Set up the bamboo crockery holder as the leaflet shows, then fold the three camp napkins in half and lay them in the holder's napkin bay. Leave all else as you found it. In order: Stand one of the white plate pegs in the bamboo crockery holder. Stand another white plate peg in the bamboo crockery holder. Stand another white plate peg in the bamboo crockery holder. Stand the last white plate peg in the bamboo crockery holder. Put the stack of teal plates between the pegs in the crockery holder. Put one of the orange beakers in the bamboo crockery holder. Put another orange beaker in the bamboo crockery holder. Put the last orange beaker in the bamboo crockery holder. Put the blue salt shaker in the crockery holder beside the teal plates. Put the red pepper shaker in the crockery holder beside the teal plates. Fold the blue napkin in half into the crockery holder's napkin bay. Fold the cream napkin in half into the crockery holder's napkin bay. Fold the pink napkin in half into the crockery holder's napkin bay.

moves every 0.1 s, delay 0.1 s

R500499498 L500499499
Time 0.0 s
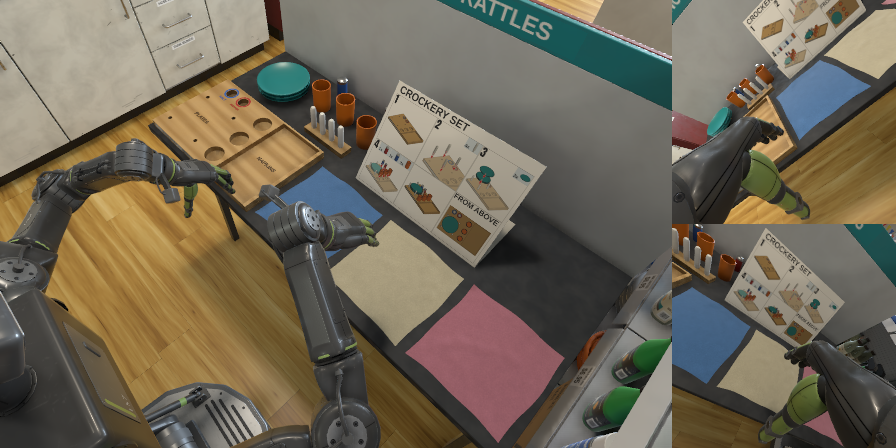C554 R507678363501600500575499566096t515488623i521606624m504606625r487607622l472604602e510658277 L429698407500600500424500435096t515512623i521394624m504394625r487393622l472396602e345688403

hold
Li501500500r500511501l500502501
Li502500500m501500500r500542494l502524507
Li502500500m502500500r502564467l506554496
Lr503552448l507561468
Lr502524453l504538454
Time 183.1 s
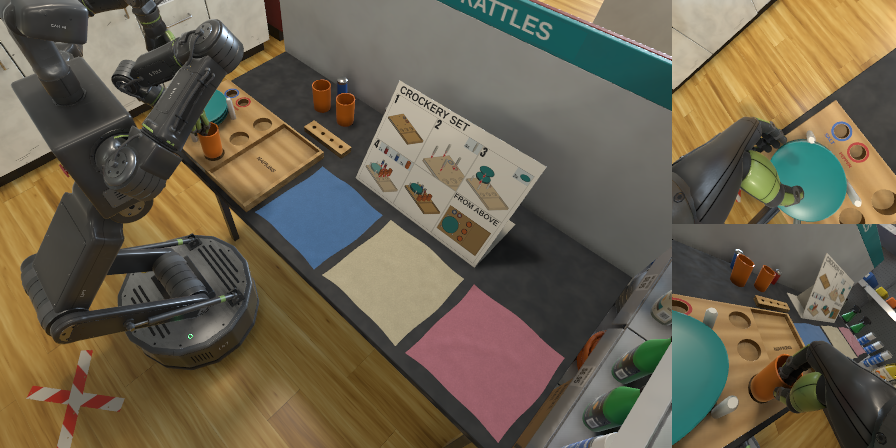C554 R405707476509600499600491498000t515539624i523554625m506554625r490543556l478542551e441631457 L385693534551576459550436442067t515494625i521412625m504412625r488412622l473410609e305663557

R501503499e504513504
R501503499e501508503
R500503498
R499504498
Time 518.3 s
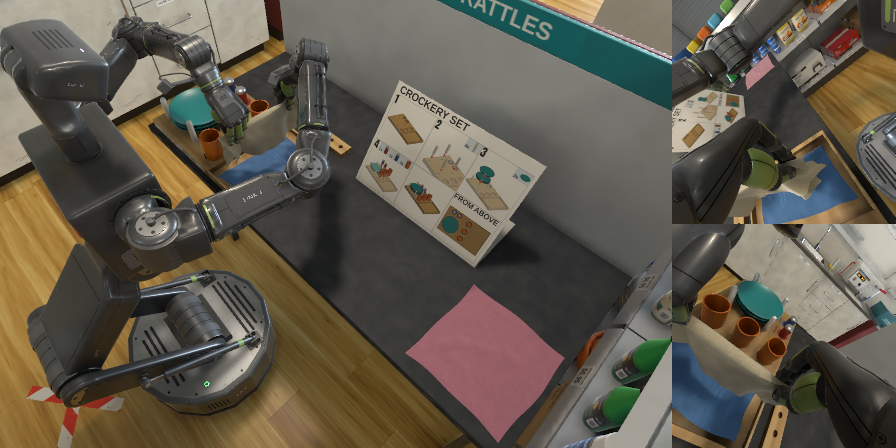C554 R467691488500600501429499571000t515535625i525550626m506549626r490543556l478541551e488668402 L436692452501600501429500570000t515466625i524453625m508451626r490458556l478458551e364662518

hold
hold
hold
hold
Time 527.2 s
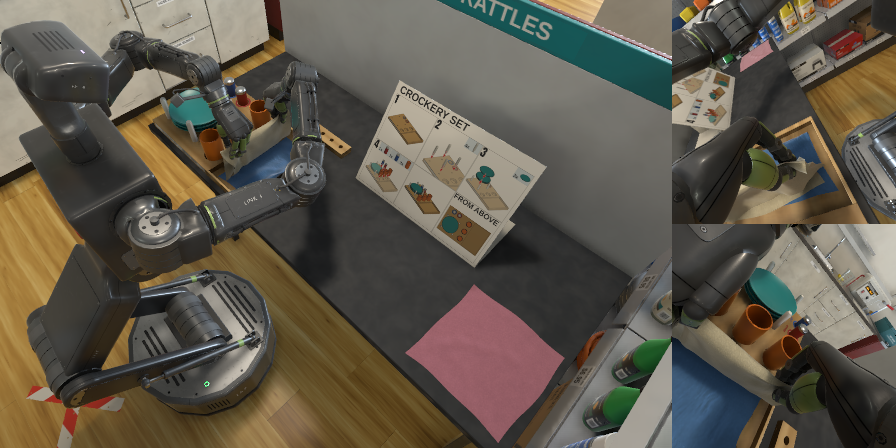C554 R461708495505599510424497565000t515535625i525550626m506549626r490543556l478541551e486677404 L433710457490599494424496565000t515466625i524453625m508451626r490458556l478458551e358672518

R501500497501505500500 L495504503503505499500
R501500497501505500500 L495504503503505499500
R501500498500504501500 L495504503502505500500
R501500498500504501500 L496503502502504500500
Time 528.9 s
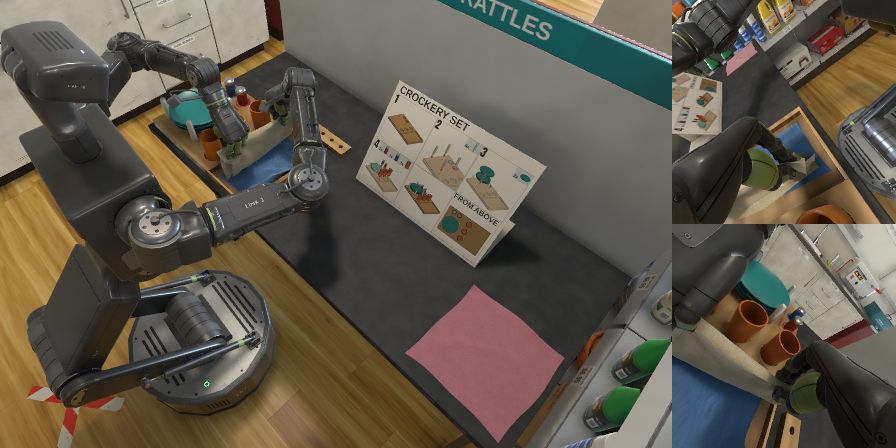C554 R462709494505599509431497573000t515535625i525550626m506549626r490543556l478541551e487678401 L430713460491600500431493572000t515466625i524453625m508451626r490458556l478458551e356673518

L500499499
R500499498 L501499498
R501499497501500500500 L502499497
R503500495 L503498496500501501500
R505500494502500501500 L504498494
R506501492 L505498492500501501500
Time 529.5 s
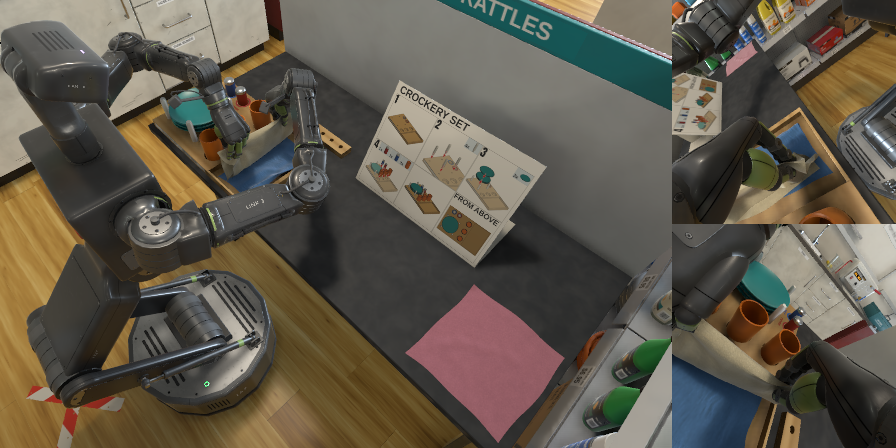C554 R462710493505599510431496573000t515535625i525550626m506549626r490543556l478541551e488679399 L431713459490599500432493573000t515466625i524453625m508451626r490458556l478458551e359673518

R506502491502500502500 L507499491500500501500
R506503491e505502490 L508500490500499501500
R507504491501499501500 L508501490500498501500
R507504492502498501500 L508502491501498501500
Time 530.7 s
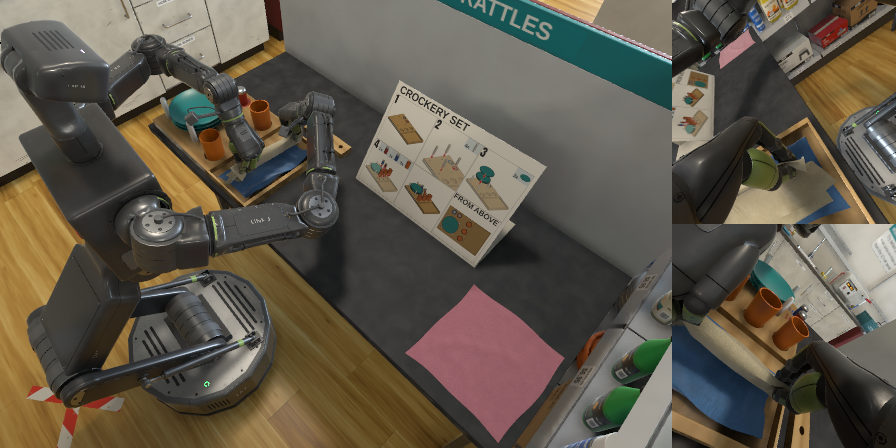C554 R471717484498599517429486569000t515535625i525550626m506549626r490543556l478541551e493687387 L440718449484599504429486569000t515466625i524453625m508451626r490458556l478458551e375673514

R505508494 L505507494502500501500
R504507494501500501500 L504506494501501501500
R503507495501500501500 L503506495
R502505496 L502505497501500501500
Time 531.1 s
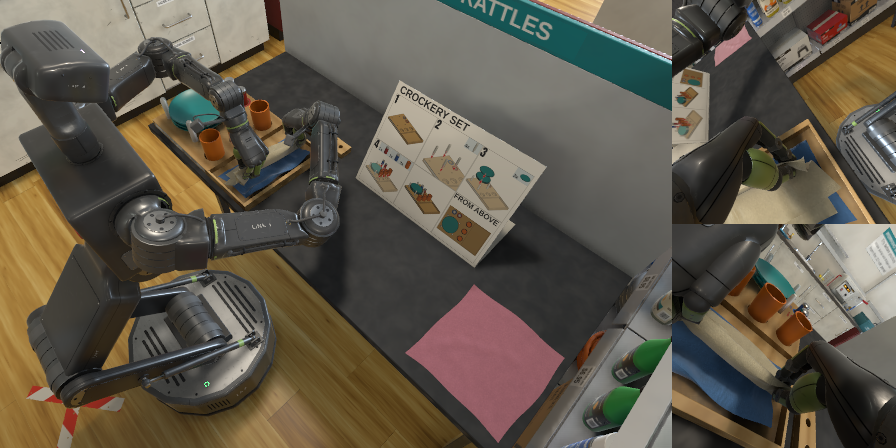C554 R473721482496598519429484569000t515535625i525550626m506549626r490543556l478541551e493690384 L443721447482598506430483570000t515466625i524453625m508451626r490458556l478458551e379674513

R502503497 L501503498
R501502498501501500500
hold
R499499499500500500500 L500499499
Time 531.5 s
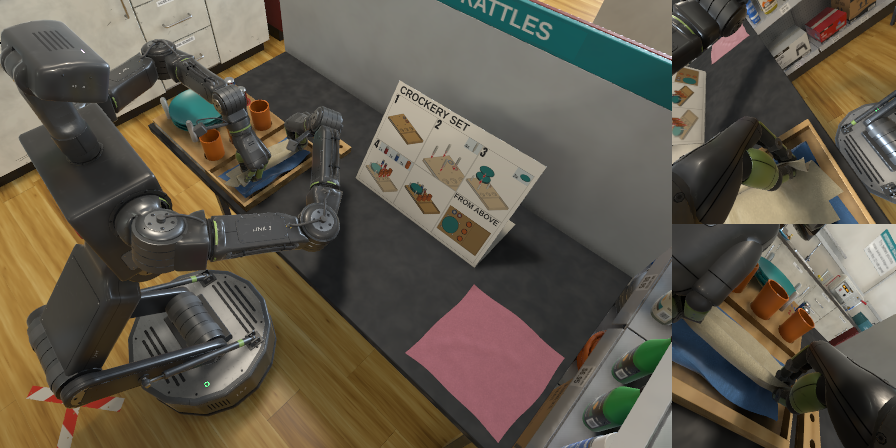C554 R474722481496598520430483570000t515535625i525550626m506549626r490543556l478541551e493691383 L443723447481598506430482569000t515466625i524453625m508451626r490458556l478458551e380674512

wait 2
L499499499
hold
R498499500 L498499499
hold
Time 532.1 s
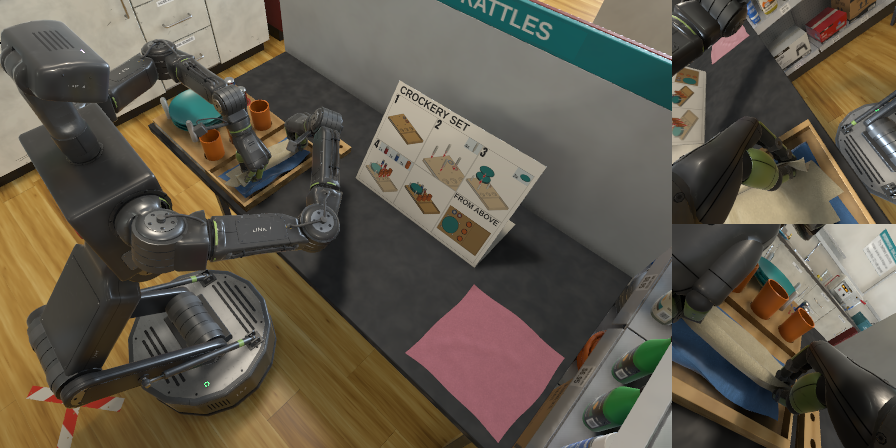C554 R474722481496598520430483569000t515535625i525550626m506549626r490543556l478541551e493691383 L443723447481598506430482569000t515466625i524453625m508451626r490458556l478458551e381674512

hold
hold
R498497501 L498497501
R497494502499500500500 L496495503499501499500
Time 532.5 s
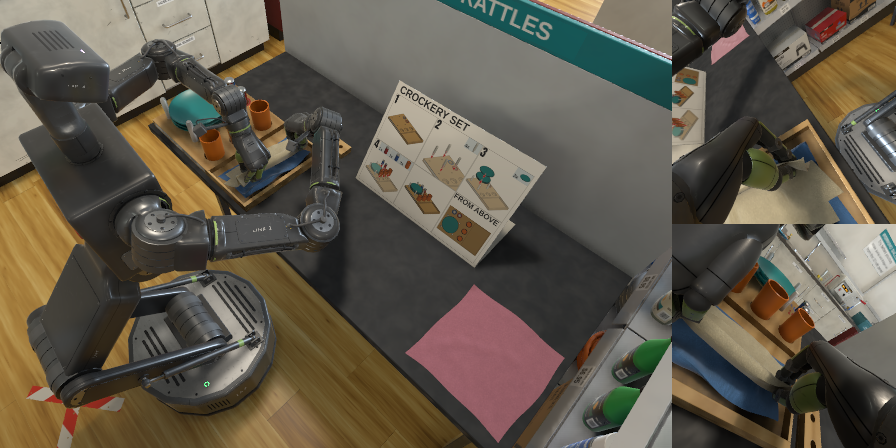C554 R474722481496598520430483569000t515535625i525550626m506549626r490543556l478541551e493691383 L443723447481598506430482569000t515466625i524453625m508451626r490458556l478458551e380674512

R495491504499500499500 L495492505
R494489505498501498500 L493490506498500498500
R492486507498501498500 L492486507498500498500
R491483508498501498500 L491484508497501498500
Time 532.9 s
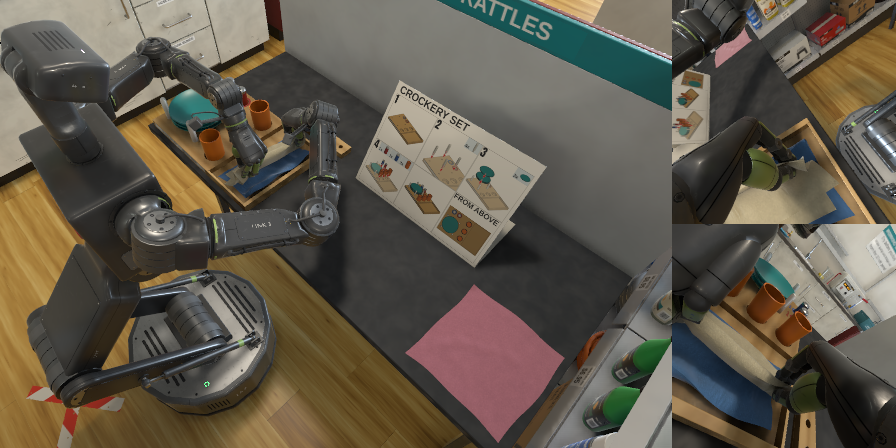C554 R471718484498598517430486570000t515535625i525550626m506549626r490543556l478541551e493688387 L440718449484599504430486570000t515466625i524453625m508451626r490458556l478458551e375673514

R492482508497501498500 L491483508497501497500
R494481507497501497500 L492482508497501497500
R494480505497500497500 L493481506497501498500
R495479504497501497500 L495481505497501498500
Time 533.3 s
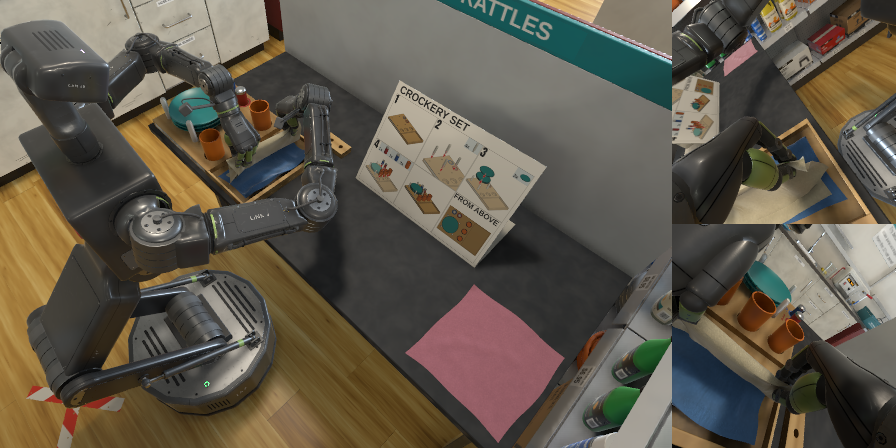C554 R469710487502599513431492571000t515535625i525550626m506549626r490543556l478541551e492682393 L437711453488599500431492572000t515466625i524453625m508451626r490458556l478458551e368672516

R497479503498501498500e499482509 L497481503498501498500
R499479503498501498500 L498481503498501498500
R500478502499500497500 L500481502498501497500
R501479502499500497500 L501482502499500497500
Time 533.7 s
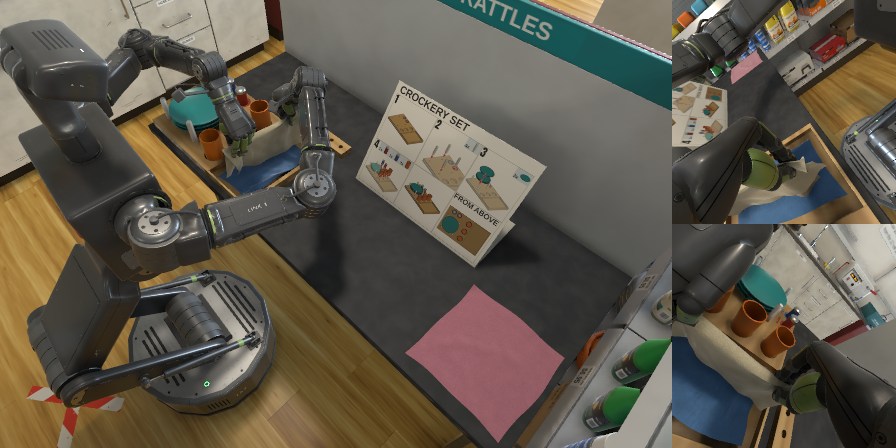C554 R468702489505599510431496572000t515535625i525550626m506549626r490543556l478541551e491674396 L437703454492600496432497573000t515466625i524453625m508451626r490458556l478458551e365670517

R503479502500500497500 L503484502500499497500
R504479502500499496500 L505487502501499497500
R506481502502499496500 L507491503504498496500e502489500
R507482502504500495500 L508495503508497496500e505486499
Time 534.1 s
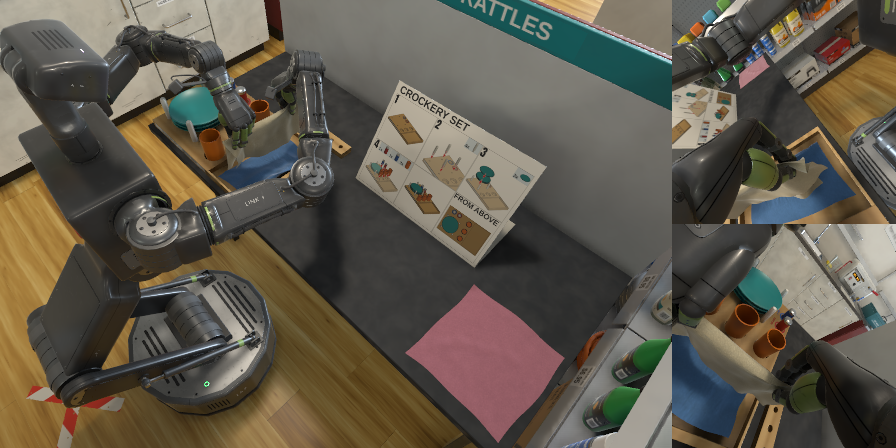C554 R470693490510599511430500572000t515535625i525550626m506549626r490543556l478541551e490669399 L439698456497600499430499572000t515466625i524453625m508451626r490458556l478458551e365666517

R507483501505500495500 L508499502511497496500e509491498
R507482501505500495500 L509500503511497496500e509493498
R507483501505500495500 L509502504511497496500e508492498
R506482501505499494500 L509503504512496496500
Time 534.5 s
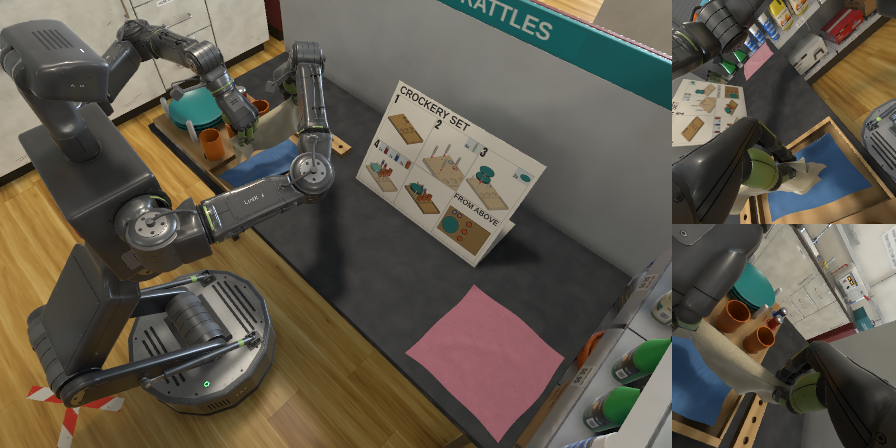C554 R473686491518597518431499572000t515535625i525550626m506549626r490543556l478541551e491665398 L443698459502599514427492568000t515466625i524453625m508451626r490458556l478458551e369662517

R505483500505499494500 L509502504512496495500
R505483499505500495500 L509502504511497495500
R505484498505500495500 L510502504511497496500
R504484498505500495500 L510503503512497496500
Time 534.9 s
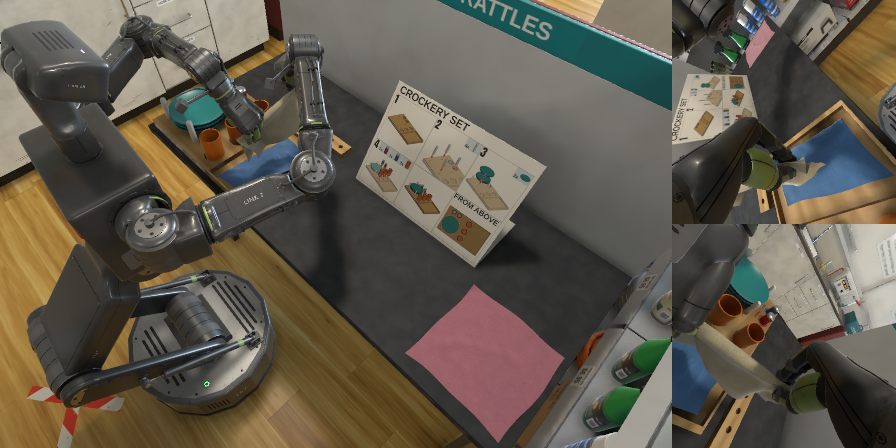C554 R476679492525594525430500571000t515535625i525550626m506549626r490543556l478541551e492662396 L447700461507595531423486562000t515466625i524453625m508451626r490458556l478458551e373659515

R503485497505500495500 L510502504512496495500
R502485497505500494500 L509502504511496495500
R502486497506500494500 L509503505511497496500
R501486496505500495500e503493493 L509503504512497496500
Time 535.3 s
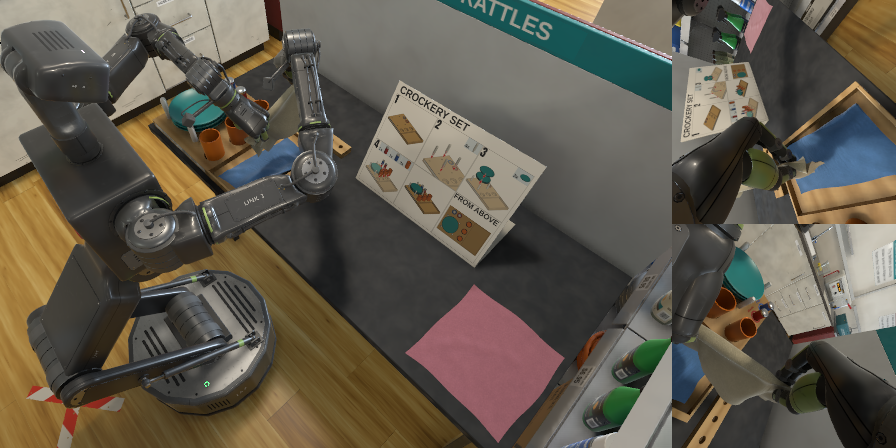C554 R478673491533589532430500571000t515535625i525550626m506549626r490543556l478541551e493660393 L452701464511588547419481555000t515466625i524453625m508451626r490458556l478458551e378657513

R502487495505500495500e504493491 L510503504512496496500
R501487495505499495500 L509503504512497496500
R500489495505499495500 L509503505511497495500
R499490495505500495500 L509503505511497495500
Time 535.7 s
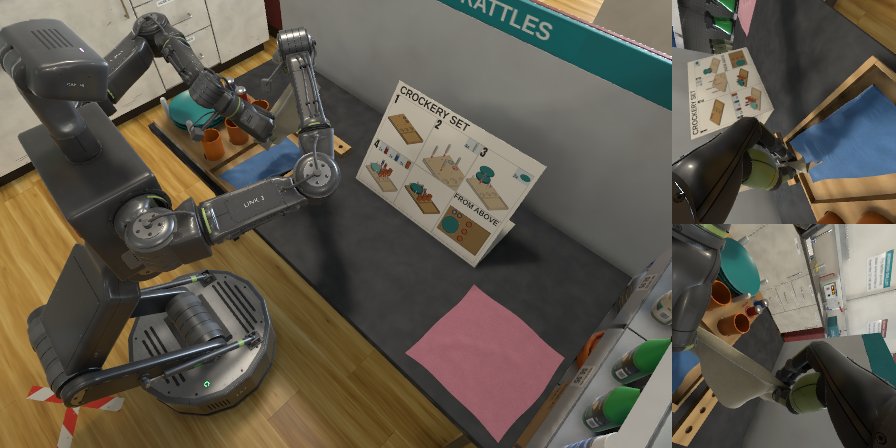C554 R479669490538584538429500571000t515535625i525550626m506549626r490543556l478541551e494658391 L456702467512579560415477548000t515466625i524453625m508451626r490458556l478458551e383655511

R499489494505500495500 L510503505511496496500
R498490493505500494500 L510503505512497496500
R498491493505500494500 L509503505512497496500
R498492493505500495500 L509503504511497496500
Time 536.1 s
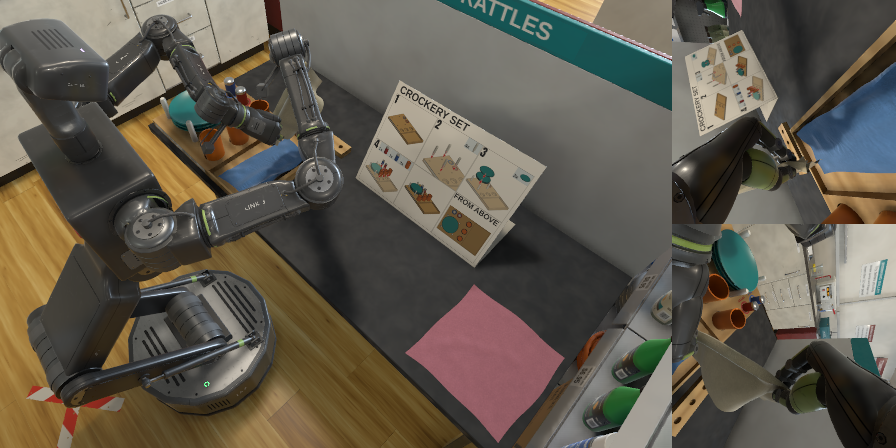C554 R479664488545577545430500571000t515535625i525550626m506549626r490543556l478541551e496657386 L461703470514565575411475538000t515466625i524453625m508451626r490458556l478458551e391655507

R498493494504500496500 L508503504510497496500
R498495495503500496500 L506503504508497497500
R498496496503500497500 L504502503506498497500
R498497497502500498500 L503500502504499498500
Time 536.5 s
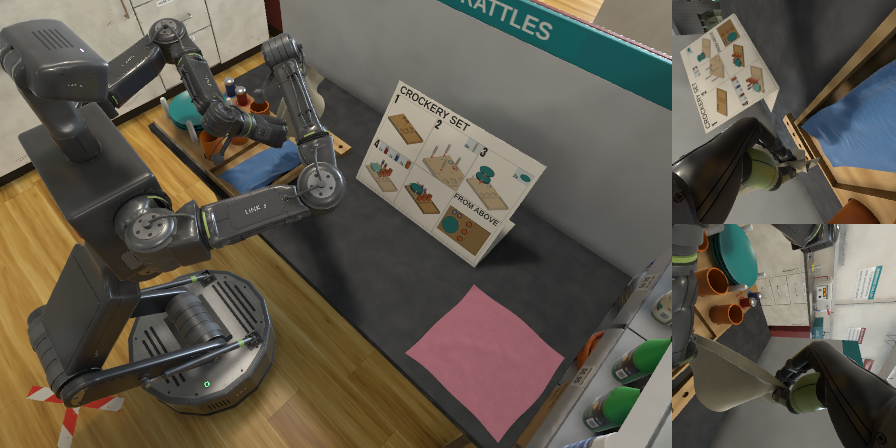C554 R479662486549572549430500571000t515535625i525550626m506549626r490543556l478541551e497658383 L464704472513555582408475531000t515466625i524453625m508451626r490458556l478458551e396656504

L501500500
R499498499 L500499500501500500500
hold
hold
hold
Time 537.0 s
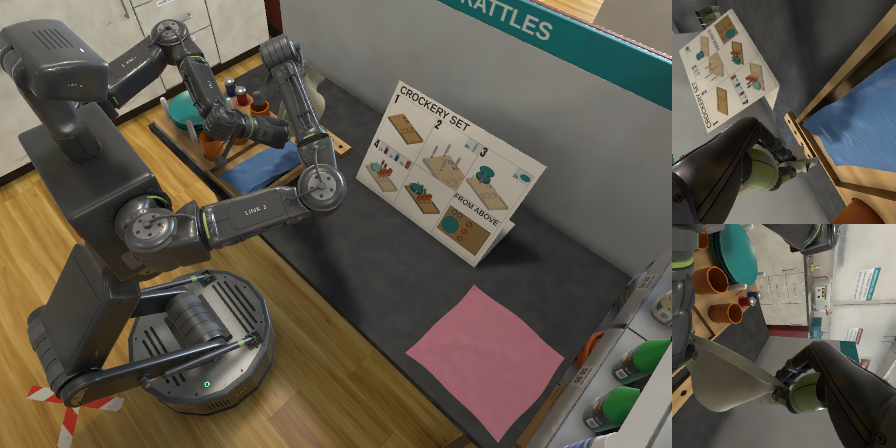C554 R478661485550571550430500571000t515535625i525550626m506549626r490543556l478541551e497658383 L465705473513553584408475531000t515466625i524453625m508451626r490458556l478458551e397656503

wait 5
Lt501485496i499503499m498506497
Lt500497498i501491502m499493499r500501502l501501502
Lt500515500i502475503m500479501r500501504l500501504
Lt500526499i500465500m500466499r500501506l501502508
Li501472499m499472500r500501505l500501504
Li498485498m499483498
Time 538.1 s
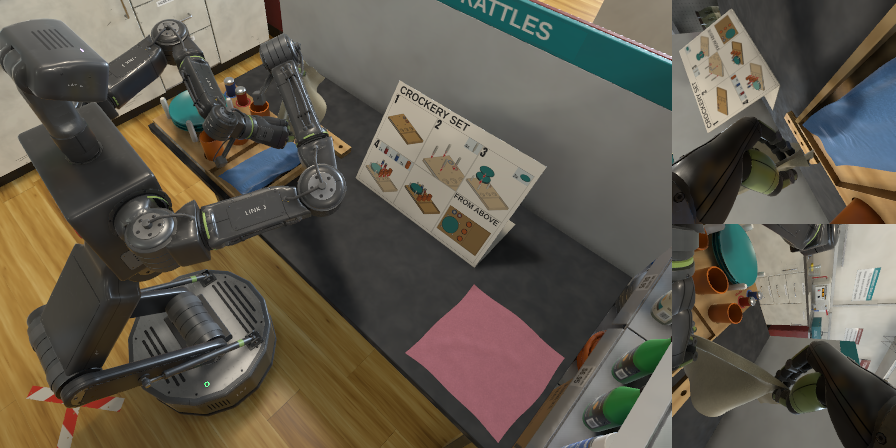C554 R478661485550571550430500571000t515535625i525550626m506549626r490543556l478541551e497658383 L465705473513553584408475531041t515482625i525426627m507426626r490459561l478460556e397656503

Li499494499r500500502l500500502
Lr500500502
hold
Lr500500502
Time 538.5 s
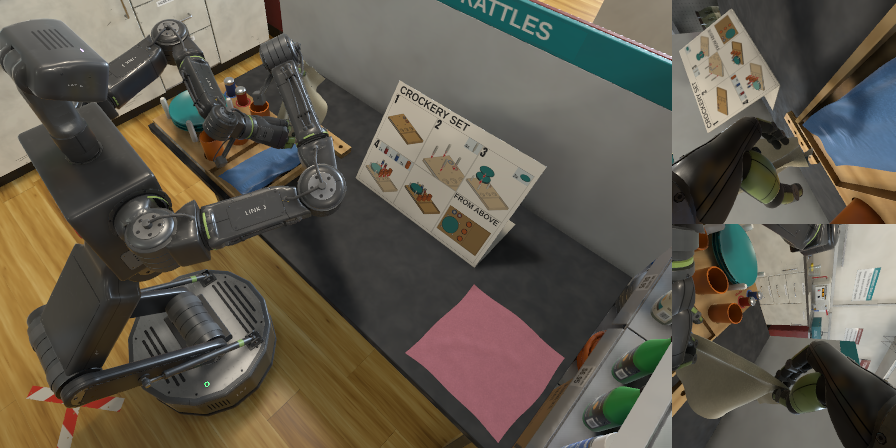C554 R478662485550571550430500571000t515535625i525550626m506549626r490543556l478541551e497658383 L465705473513553584408475531061t515491624i524416625m507415625r490459564l478460559e397656503

hold
hold
hold
Lr500501501
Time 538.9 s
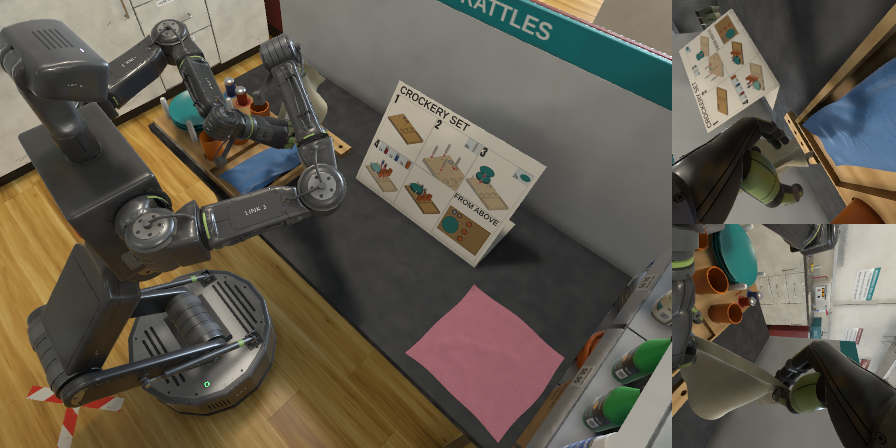C554 R478661485550571550430500571000t515535625i525550626m506549626r490543556l478541551e497658383 L465705473513553584408475531061t515491624i524416625m507415625r490459566l478460559e397656503

hold
hold
hold
hold
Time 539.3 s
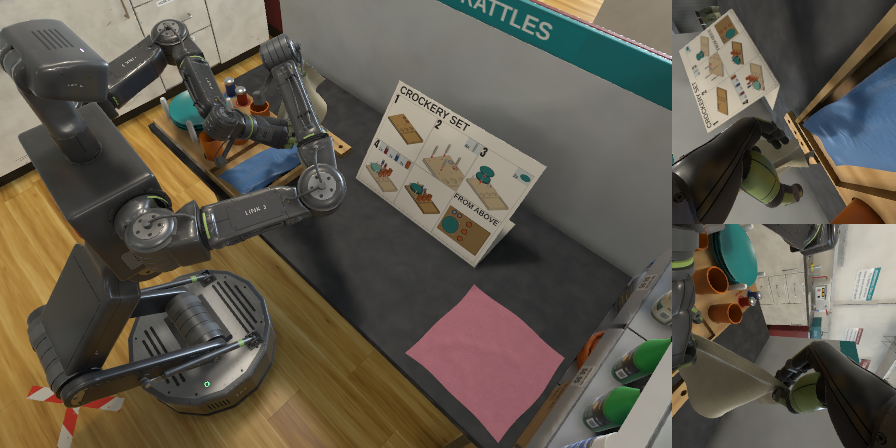C554 R478662485550571550430500571000t515535625i525550626m506549626r490543556l478541551e497658383 L465705473513553584408475531061t515491624i524416625m507415625r490460566l478460559e397656503

hold
hold
hold
hold
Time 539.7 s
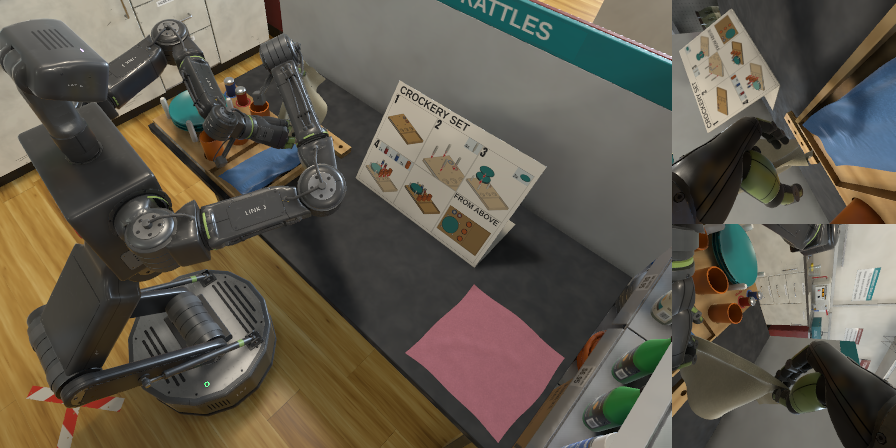C554 R478662485550571550430500571000t515535625i525550626m506549626r490543556l478541551e497658383 L465705473513553584408475531061t515491624i524416625m507415625r490460567l478460559e397656503

hold
hold
hold
hold
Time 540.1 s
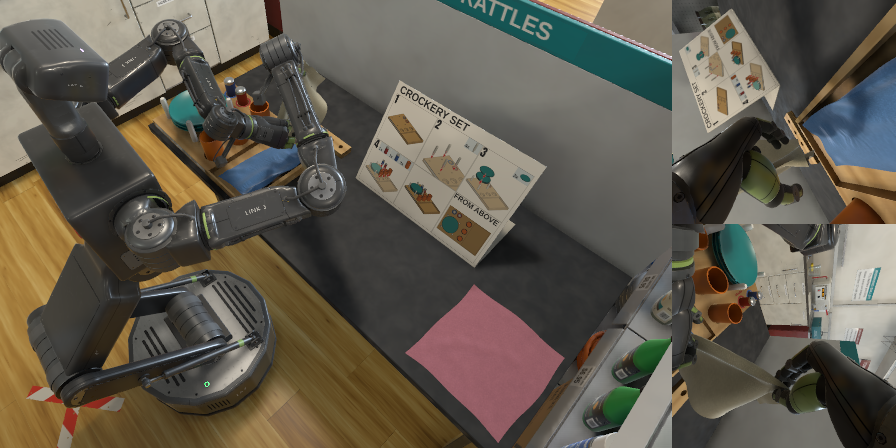C554 R478662485550571550430500571000t515535625i525550626m506549626r490543556l478541551e497658383 L465705473513553584408475531061t515491624i524416625m507415625r490460567l478460559e397656503

hold
hold
hold
hold
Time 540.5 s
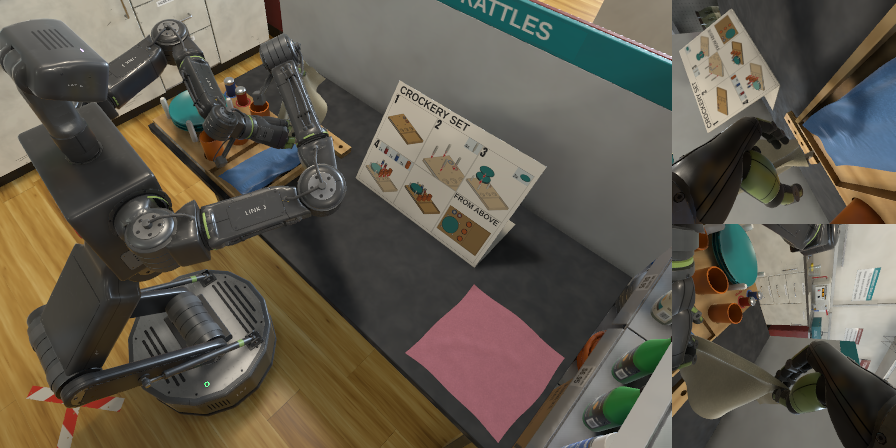C554 R478662485550571550430500571000t515535625i525550626m506549626r490543556l478541551e497658383 L465705473513553584408475531061t515491624i524416625m507415625r490460567l478460559e397656503

hold
L499499499501499500500
L500499499501497500500
L501499498501496500500
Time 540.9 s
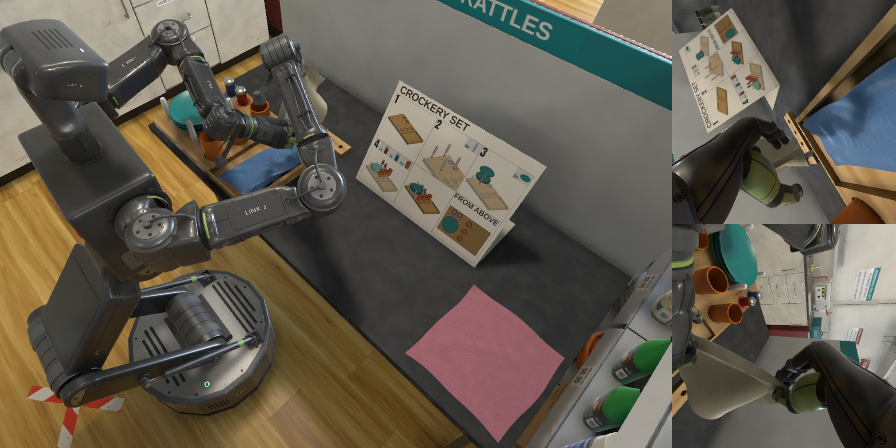C554 R478662485550571550430500571000t515535625i525550626m506549626r490543556l478541551e497658383 L465705473512553584408474529061t515491624i524416625m507415625r490460567l478460559e398656502

L501499497502495500500
L502499497503493500500
L502499498503492500500
L502499498503491500500e514498486
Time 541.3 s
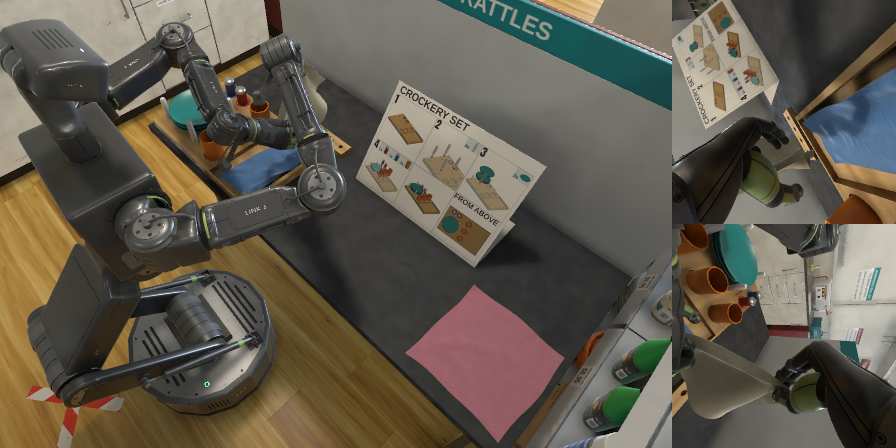C554 R478662485550571550430500571000t515535625i525550626m506549626r490543556l478541551e497658383 L465704472506551586406474522061t515491624i524416625m507415625r490460567l478460559e401656500

L502499497503491500500
L502499497503493500500
L501499498502494500500
L500500499502495500500
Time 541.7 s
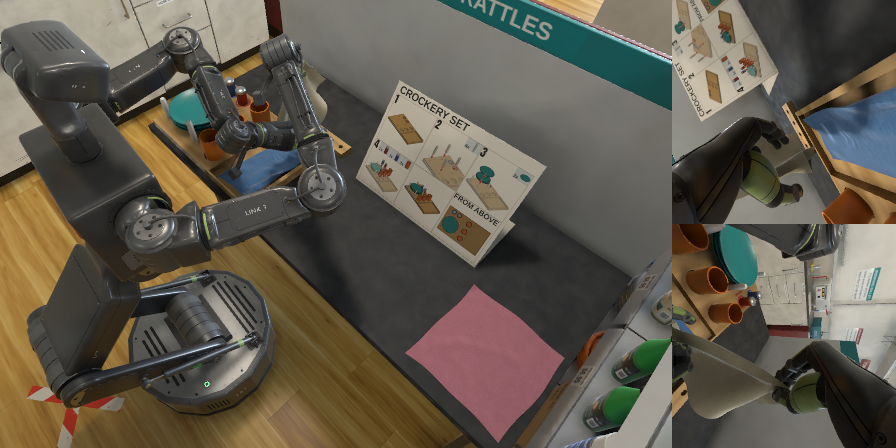C554 R478661485550571550430500571000t515535625i525550626m506549626r490543556l478541551e497658383 L466704471494547588404473508061t515491624i524416625m507415625r490460567l478460559e408656493

L500500499501497500500
L500499499
hold
hold
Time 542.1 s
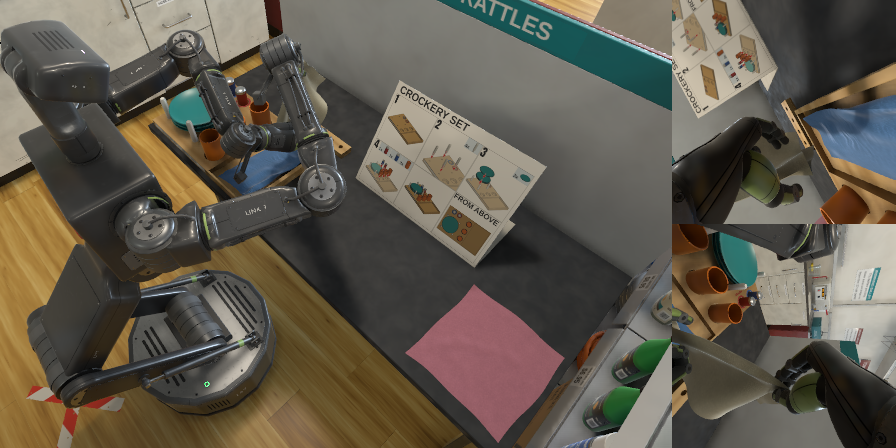C554 R478661485550571550430500571000t515535625i525550626m506549626r490543556l478541551e497658383 L467705471490546588404472504061t515491624i524416625m507415625r490460567l478460559e409656492

hold
hold
hold
L499499501
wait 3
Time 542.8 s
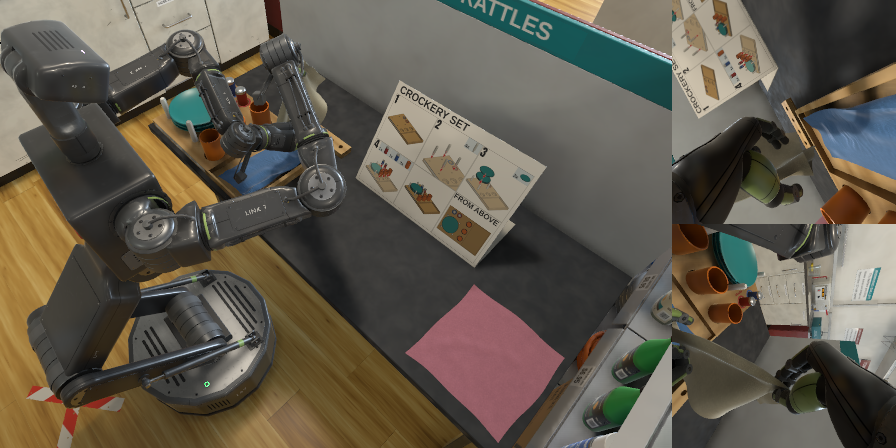C554 R478662485550571550430500571000t515535625i525550626m506549626r490543556l478541551e497658383 L467704471491546588404472504061t515491624i524416625m507415625r490460567l478460559e409656492

Lt500495500i500505500m500505500
hold
Lt500495500i500505500
Lt500496500i500505500m500505500
Lt500496500i500505500m500505500
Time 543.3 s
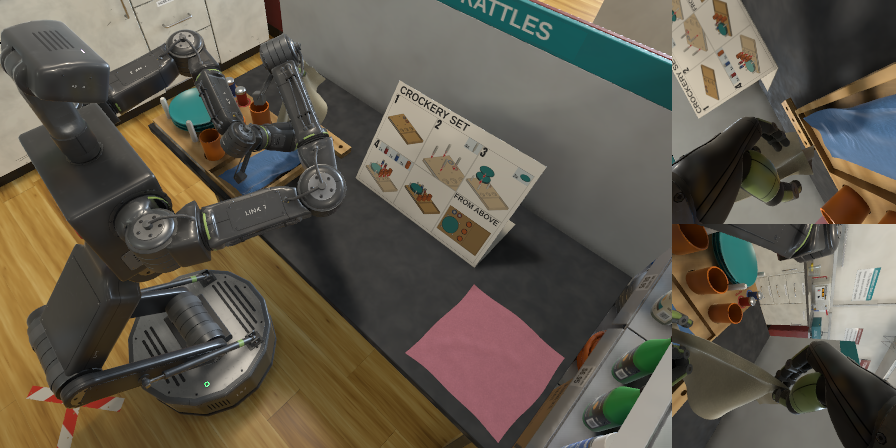C554 R478662485550571550430500571000t515535625i525550626m506549626r490543556l478541551e497658383 L467704471491546588404472504050t515486624i524422625m506421625r490460567l478460559e409656492

Lt500496500i500505500
Lt500496500i500505500m500504500
Lt500496500i500505500m500504500
Lt500496500i500505500m500504500
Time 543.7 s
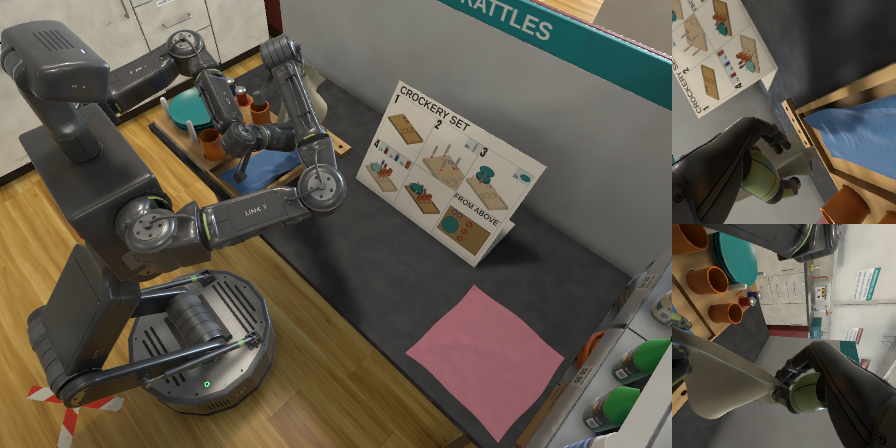C554 R478662485550571550430500571000t515535625i525550626m506549626r490543556l478541551e497658383 L467704471491546588404472504039t515481624i524428625m506426625r490460567l478460559e409656492

Lt500496500i500505500m500504500
Lt500496500i500505500m500504500
Lt500496500i500505500m500504500
Lt500496500i500505500m500504500
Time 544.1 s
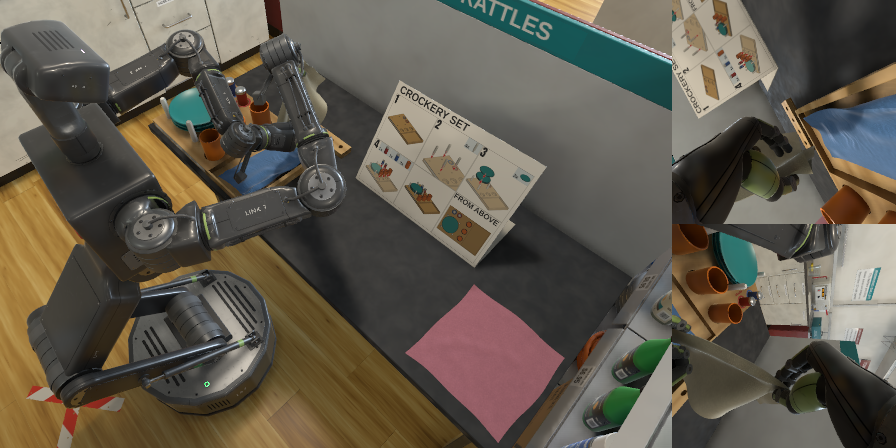C554 R478662485550571550430500571000t515535625i525550626m506549626r490543556l478541551e497658383 L467704471491546588404472504029t515476624i524434626m506431625r490460567l478460559e409656492

Lt500496500i500505500m500504500
Lt500496500i500506500m500504500
Lt500495500i500506500m500504500
Lt500495500i500506500m500504500
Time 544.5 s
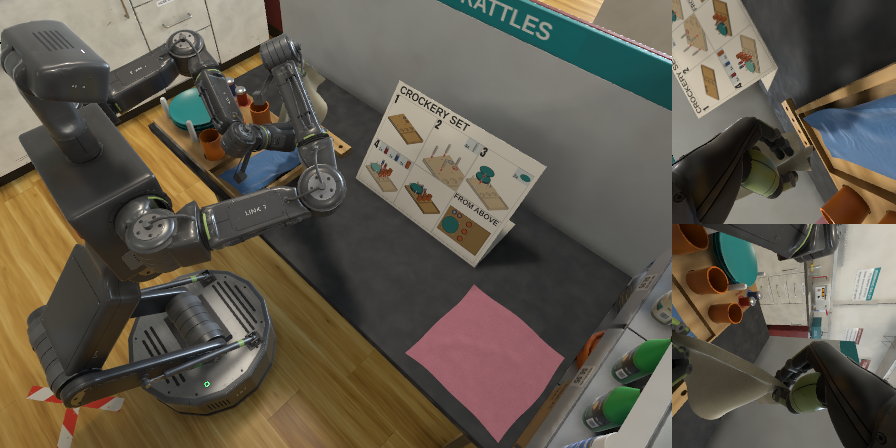C554 R478662485550571550430500571000t515535625i525550626m506549626r490543556l478541551e497658383 L467704471491546588404472504018t515472624i524441626m506436625r490460567l478460559e409656492

Lt500495500i500506500m500504500
Lt500495500i500506500m500504500
Lt500495500i500506499m500504500
Lt500495500i500507499m500504500
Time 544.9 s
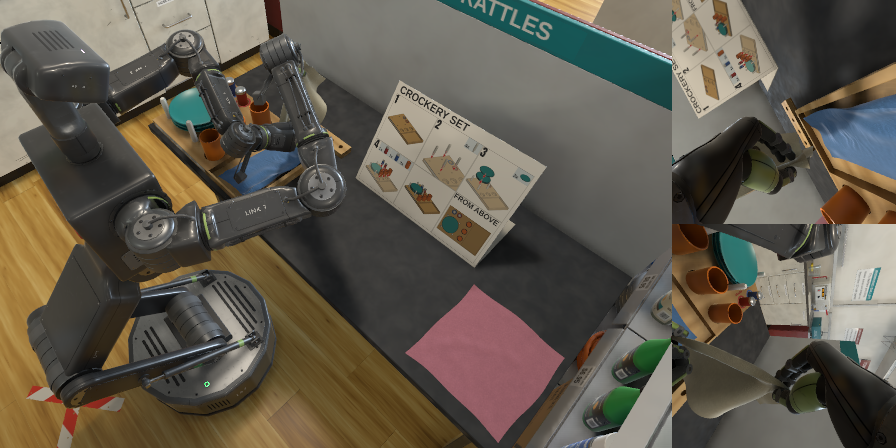C554 R478662485550571550430500571000t515535625i525550626m506549626r490543556l478541551e497658383 L467704471491546588404472504006t515466624i524448626m506441625r490460567l478460559e409656492

Lt500495500m500504500
Lt500495500m500505500
Lt500494500m500505500
Lt500493499m500505500
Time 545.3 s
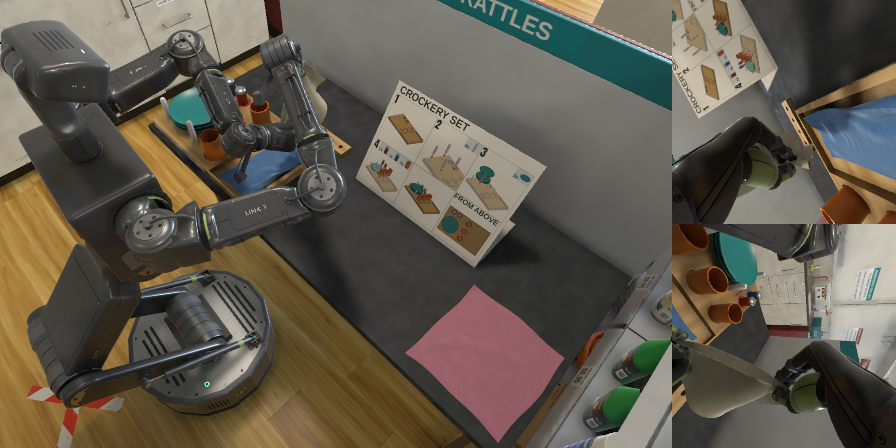C554 R478662485550571550430500571000t515535625i525550626m506549626r490543556l478541551e497658383 L467704471491546588404472504000t515462625i525451625m506446625r490460567l478460559e409656492

Lt500492499m500505500
Lt500496499m500506500
Lt501493498i498504499m500502499r500500499
Lt501488496i497506498m499505497r500499498l501500499
Lt502484495i497508497m499506496r500500497l501500497
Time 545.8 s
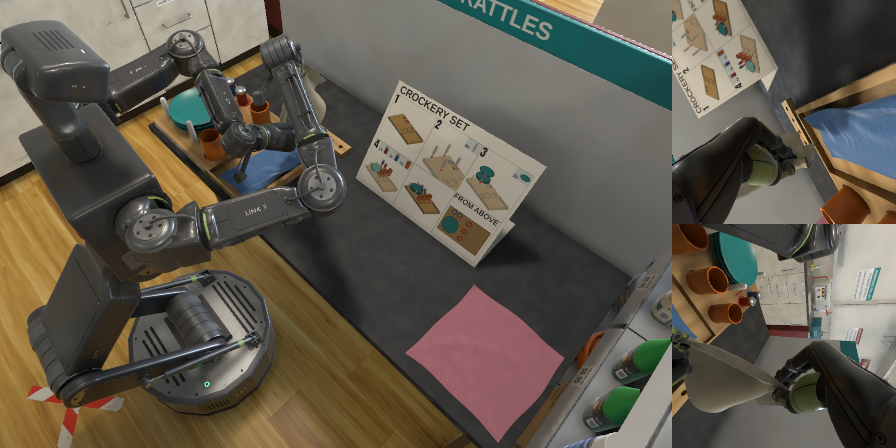C554 R478662485550571550430500571000t515535625i525550626m506549626r490543556l478541551e497658383 L467704471491546588404472504000t514462626i525451625m507449627r490460566l478460559e409656492

Lr500500497
Lr500500497
Lr500500497l500500498
Lr500500497l500500498
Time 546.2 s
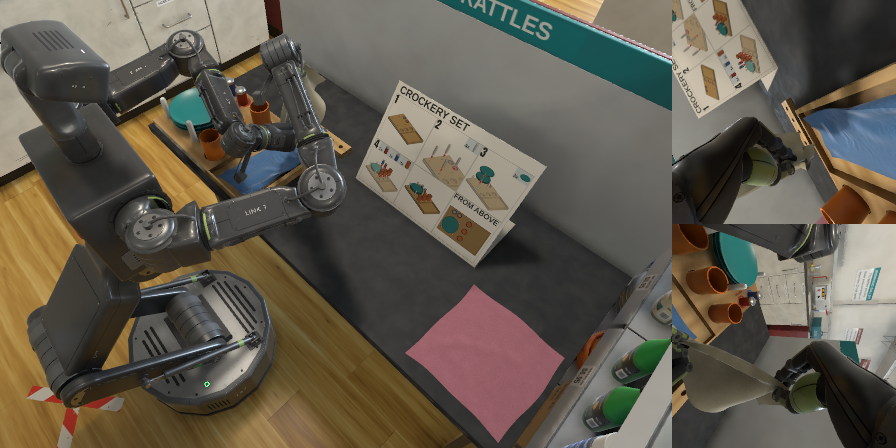C554 R478662485550571550430500571000t515535625i525550626m506549626r490543556l478541551e497658383 L467704471491546588404472504000t514462626i525451625m507449626r491460562l479460556e409656492

Lr500500497l500499498
Lr499500497l500499498
Ll500499498
Lr500499498l500499498
Lr500499498l500499498
